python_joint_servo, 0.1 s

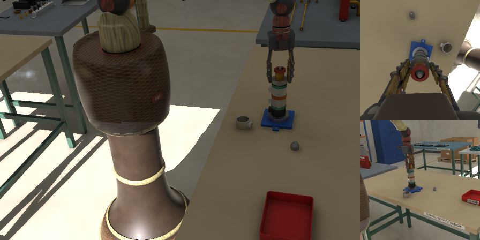R joints -27 29 32 79 0 39 78, 586 292 197, 0 1 -100, -77 -64 -1, 57. Torso joints 422. Base. Camera 1309 -980 978, -59 59 -55, 74 66 -9
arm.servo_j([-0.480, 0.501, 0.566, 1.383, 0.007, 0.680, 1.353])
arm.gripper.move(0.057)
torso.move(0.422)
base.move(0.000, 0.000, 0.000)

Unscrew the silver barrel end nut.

arm.servo_j([-0.481, 0.506, 0.563, 1.377, -0.003, 0.691, 0.846])
arm.gripper.move(0.047)
